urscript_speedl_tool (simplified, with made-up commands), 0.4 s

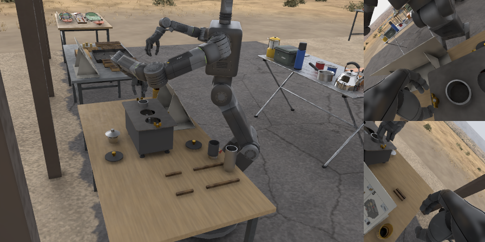R -172 541 2059, 0 100 0, -79 0 -61, 34, tips 15 22 124, 24 71 125, 6 72 125, -10 40 66, -21 39 60. L -211 643 1605, 0 100 0, -82 0 -58, 34, tips 15 -22 125, 24 -72 125, 6 -71 125, -10 -40 66, -21 -39 59. Base. Camera 883, 2 45 89, 100 -4 0

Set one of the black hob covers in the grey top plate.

right: speedl(in_tool([-0.001, 0.000, 0.001, 0.00, 0.00, 0.00]), a=5)
right: rq_move(165)
right: set_thumb([0.000, 0.000, 0.000])
right: set_index([0.000, 0.000, 0.000])
right: set_middle([0.000, 0.000, 0.000])
right: set_ring([0.000, 0.000, 0.000])
right: set_little([0.000, 0.000, 0.000])
left: speedl(in_tool([0.008, 0.023, 0.002, 0.00, 0.00, -0.21]), a=5)
left: rq_move(163)
left: set_thumb([0.000, 0.000, 0.000])
left: set_index([0.000, 0.000, 0.000])
left: set_middle([0.000, 0.000, 0.000])
left: set_ring([0.000, 0.000, 0.000])
left: set_little([0.000, 0.000, 0.000])
set_base([0.000, 0.000, 0.000])
